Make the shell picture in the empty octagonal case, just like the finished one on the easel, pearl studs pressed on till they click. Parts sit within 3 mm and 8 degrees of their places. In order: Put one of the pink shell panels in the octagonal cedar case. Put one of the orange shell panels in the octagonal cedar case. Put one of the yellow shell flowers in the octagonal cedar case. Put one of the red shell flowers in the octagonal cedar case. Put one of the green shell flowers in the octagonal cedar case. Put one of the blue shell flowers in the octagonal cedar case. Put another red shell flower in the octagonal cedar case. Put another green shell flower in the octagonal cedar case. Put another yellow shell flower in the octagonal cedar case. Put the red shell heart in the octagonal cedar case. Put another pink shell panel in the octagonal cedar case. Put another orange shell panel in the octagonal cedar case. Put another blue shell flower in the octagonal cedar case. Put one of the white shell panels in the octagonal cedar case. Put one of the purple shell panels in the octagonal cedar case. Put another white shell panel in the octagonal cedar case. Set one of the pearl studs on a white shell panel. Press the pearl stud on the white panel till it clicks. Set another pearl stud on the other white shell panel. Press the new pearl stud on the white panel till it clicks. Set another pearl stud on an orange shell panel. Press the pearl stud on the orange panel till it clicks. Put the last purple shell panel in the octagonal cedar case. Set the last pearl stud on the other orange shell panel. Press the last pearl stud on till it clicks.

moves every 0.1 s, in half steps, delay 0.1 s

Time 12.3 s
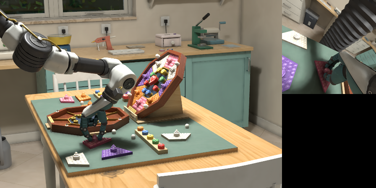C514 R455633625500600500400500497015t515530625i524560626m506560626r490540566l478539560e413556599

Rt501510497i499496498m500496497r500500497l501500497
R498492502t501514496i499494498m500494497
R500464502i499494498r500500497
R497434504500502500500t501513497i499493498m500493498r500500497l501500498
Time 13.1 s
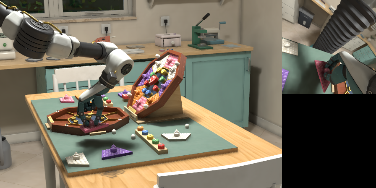C514 R451620631501600500400501508013t515531624i524560626m506559626r491540561l479539555e416544589

R439490583500554502500r499501497l500501498
R443494581502556502500
R448498576502556500500
R451498568502556500500r500501499l500501498
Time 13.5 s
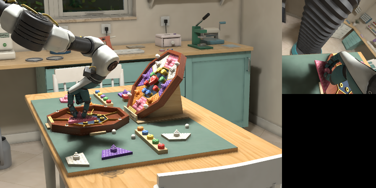C514 R439618647500600499410500544013t515531624i524560626m506559626r490541558l479540553e417538585

R455498563502556500500
R460498557502556498500
R465498552500556498500r500501499
R468498546500556500500
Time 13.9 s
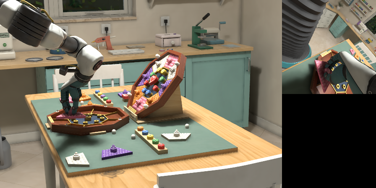C514 R430618660500600499437501578013t515531624i524560626m506559626r490542557l478541551e416534580

R472498543502554500500
R473498539502554498500
R475498535502554498500
R478498531502554500500
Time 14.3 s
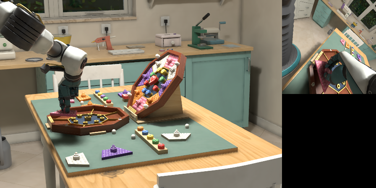C514 R425618667500600500471500596013t516531624i524560626m506559626r490542556l478541551e409539576

R480498528500554500500
R482498526500556500500
R485498524500556498500
R485502520500554498500
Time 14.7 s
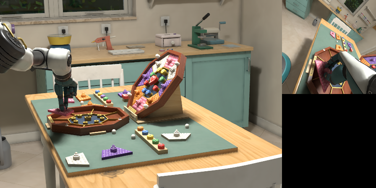C514 R421619672500600500509500600013t516531624i524560626m506559626r490542556l478541551e392556575

R485504520500554500500
R487508518498552500500
R490514517498546498500
R492520515498538498500
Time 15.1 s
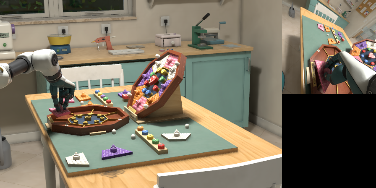C514 R419620675499600500541500591013t516531624i524560626m506559626r490542556l478541551e375569581

R495520509500524500500
R497518504
hold
hold
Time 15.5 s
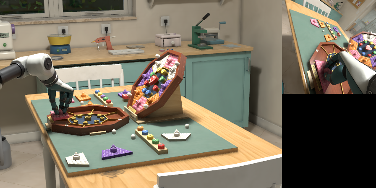C514 R418624676500600500553500585013t516531624i524560626m506559626r490542556l478541551e363577588

hold
hold
R499498504
hold
R499500504500498500500
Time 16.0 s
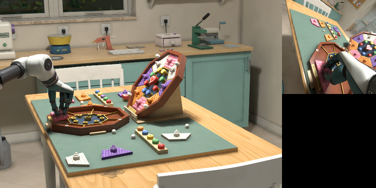C514 R418624676500600500553500585013t516531624i524560626m506559626r490542556l478541551e363577589

R501504504500494500500
R501506504498492500500
R501508504
R500510502
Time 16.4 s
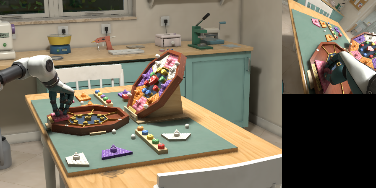C514 R418626677500600500550500587013t516531624i524560626m506559626r490542556l478541551e364577589

R498510502
R498510502t502513496m500493496r500501499l500501500
R498510502
R500510502
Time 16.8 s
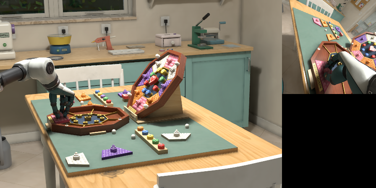C514 R418628677500600500550500587013t516531624i524560626m506559626r490542556l478541551e363577590

R500510502
R500510502
R498508502
hold
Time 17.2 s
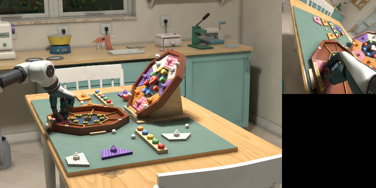C514 R418631677500600500550500587013t516531624i524560626m507559625r490543556l478542551e362578590

hold
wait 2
R500498502
R499500504
hold
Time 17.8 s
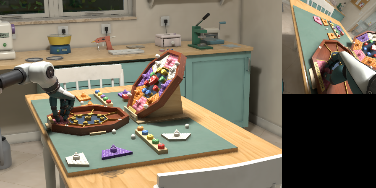C514 R418631677500600500550500587013t516531624i524560626m507559625r490543556l478542551e362578591

hold
R500498502
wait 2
Rt501507498i499496499m499497499
Rt500501500i500499500m500499500
Rt500498500i500502500m500502500
R500494502t500496500i500504500m501504500
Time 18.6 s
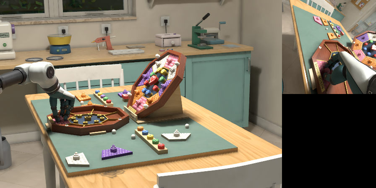C514 R418631677500600500550500587015t516529625i524560626m507560625r490543556l478542551e362578591

R500474502t500491500i500512500m500511500r500499502l500499501
R501452506t499490500i500512500m500512500r500498504l500499503
R507442525t499495500i500508500m500508500l501497504
R514446548t499499500m500503500r500499506l501498505
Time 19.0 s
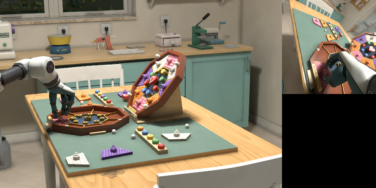C514 R419624678500600500550500587036t515520625i524572626m507571625r490541559l478541553e365577591

R524462580500502500500t500502500r500499505l500499502
R531480601r500500504l500500502
R535492614t500501500r500500502l500500502
R535496614r500500502
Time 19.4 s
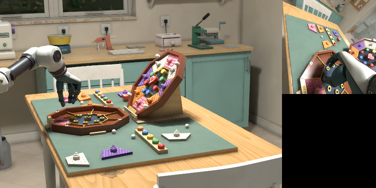C514 R425619697500600500551500586035t515522625i524572626m507572625r490541564l478539556e366585614

R536498610
R536498610r500500502l501500502
R534496607500502498500
R534498609
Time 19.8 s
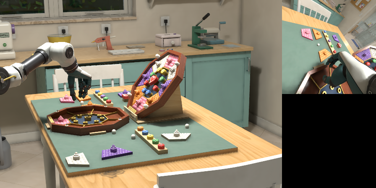C514 R432619717499600499551501586035t515522625i524572626m507572625r490541566l479539558e369585634

R532508607
R529520599
R521534569502502498500
R511540538
